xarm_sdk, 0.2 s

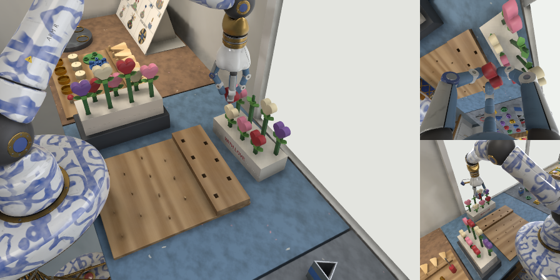R 595 22 222, -1 -1 -100, 48 -88 1, 26, tips 0 -21 146, 19 11 147, -18 9 145. Base. Camera 129 -568 792, 40 58 -71, 84 -54 4
arm.set_servo_cartesian([595.3, 21.7, 222.2, 179.7, 0.8, 28.6])
arm.set_gripper_position(155)
arm.move_thumb(0.0, -20.5, 145.6)
arm.move_index(19.3, 11.1, 146.6)
arm.move_middle(-17.8, 9.1, 145.4)
base.move(0.0, 0.0, 0.0)

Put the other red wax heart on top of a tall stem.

arm.set_servo_cartesian([645.0, 19.5, 235.1, 179.7, 0.1, 29.6])
arm.set_gripper_position(67)
arm.move_thumb(0.0, -19.7, 145.5)
arm.move_index(14.4, 8.2, 144.7)
arm.move_middle(-15.2, 9.0, 144.6)
